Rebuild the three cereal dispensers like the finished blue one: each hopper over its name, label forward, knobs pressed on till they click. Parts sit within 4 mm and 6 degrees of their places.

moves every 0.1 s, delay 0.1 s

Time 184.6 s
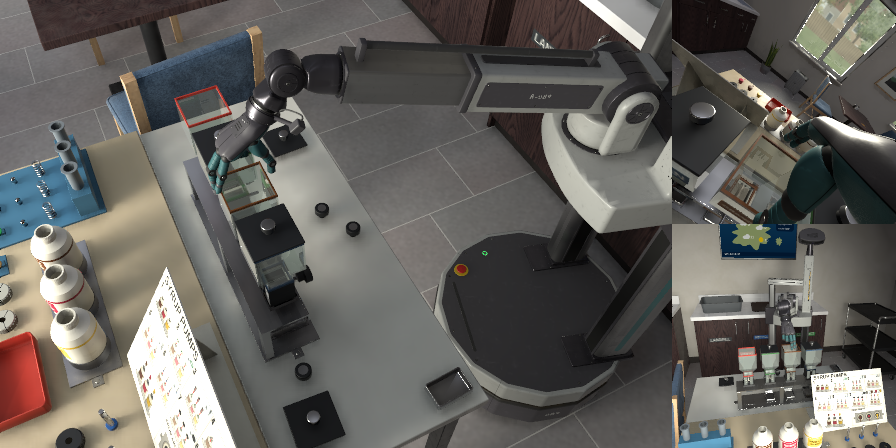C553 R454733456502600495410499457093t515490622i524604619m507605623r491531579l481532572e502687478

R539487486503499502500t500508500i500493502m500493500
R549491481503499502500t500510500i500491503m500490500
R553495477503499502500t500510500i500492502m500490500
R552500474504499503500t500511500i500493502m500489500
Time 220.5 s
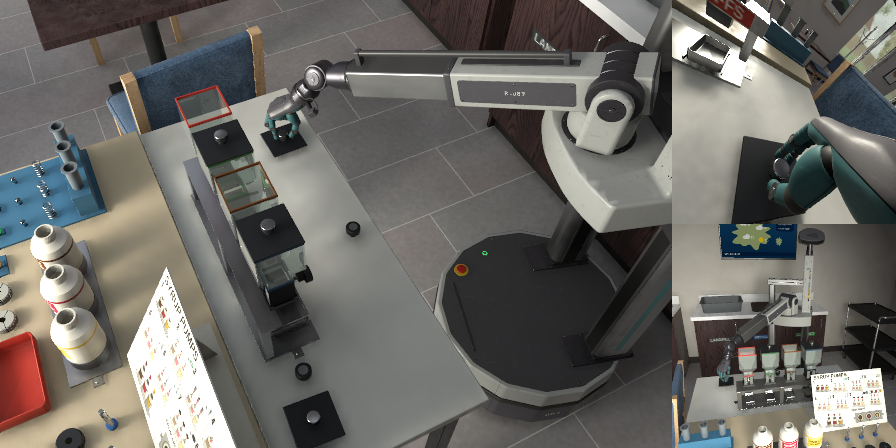C553 R460821573501600499400501505027t515525622i524566623m506567623r491532579l482533570e509763566

Rt502525492i498487497m499490496r501499496l501499498
Rt505538482i497480493m499483491l501499496
Rt506540478i496476492m499480490r500499496l502499496
Rt505538480r500499496l502500496
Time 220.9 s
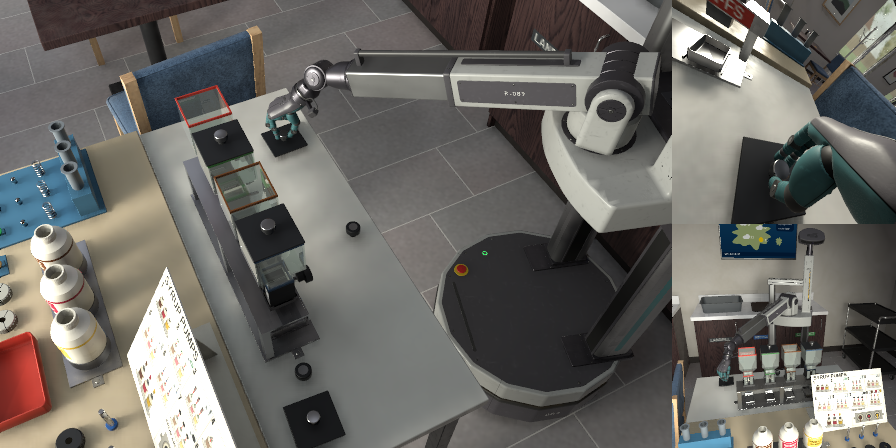C553 R460821573501600499400501505018t515530621i523563623m506564622r492531575l482532567e509763566

Rt505536482i498477493m499482492r500499496l502500496
Rt503531485i502480494m499486493r500499496l501499496
Rt502526489i502485496m499489496r500499496l500499496
R500498499t500518494i499491498m500494498r500499496l500499496
